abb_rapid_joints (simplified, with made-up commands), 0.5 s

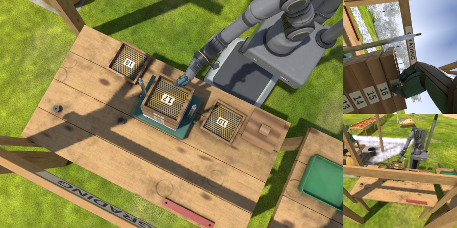R joints 46 22 4 130 -35 -54 -13, 483 -251 226, 59 -43 -68, 80 20 57, 7, tips 13 30 104, 17 48 105, 4 51 105. Torso joints 527. Base. Camera 738 -118 1276, -13 -7 -99, -57 82 1
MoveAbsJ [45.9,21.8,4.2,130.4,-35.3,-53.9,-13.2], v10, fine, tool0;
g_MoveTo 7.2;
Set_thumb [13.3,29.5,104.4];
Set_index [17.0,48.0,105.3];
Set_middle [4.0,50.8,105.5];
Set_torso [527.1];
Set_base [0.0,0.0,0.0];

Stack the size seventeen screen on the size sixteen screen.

MoveAbsJ [43.8,18.8,4.4,128.2,-37.0,-42.1,-11.8], v30, fine, tool0;
g_MoveTo 0.0;
Set_thumb [13.5,31.1,103.8];
Set_index [17.0,47.5,104.8];
Set_middle [4.0,50.3,105.0];
Set_base [-0.1,0.0,0.0];
